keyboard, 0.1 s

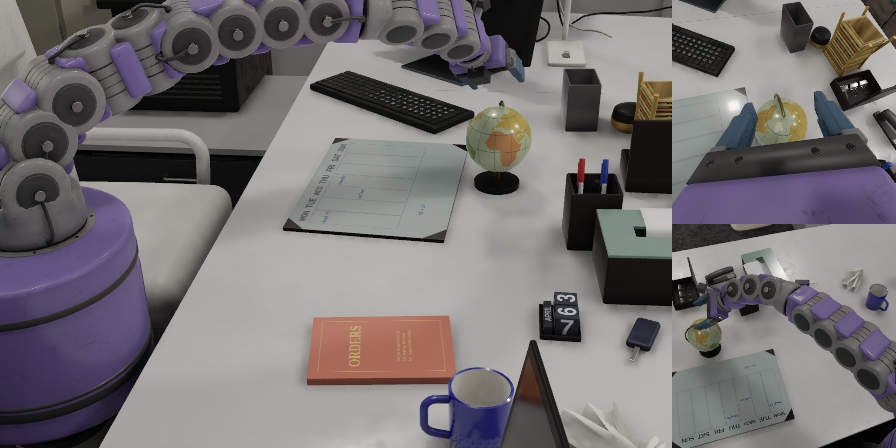R 275 577 1595, 44 63 64, 89 -25 -37, 80. Camera 805, -2 48 88, 100 5 0

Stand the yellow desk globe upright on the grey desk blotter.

> d2 f6 w3 x38
